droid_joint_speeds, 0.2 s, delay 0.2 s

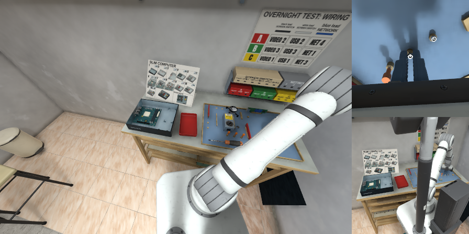R joints 64 41 98 0 42 -15, 302 -508 884, -1 1 -100, -76 -65 0, 8. Torso joints 505. Base. Camera 0 140 1536, 64 -8 -76, -12 -99 0

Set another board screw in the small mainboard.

[0.00, -0.04, -0.01, 0.00, 0.05, 0.00, 1.00, 0.000, 0.000, 0.000, 0.00]
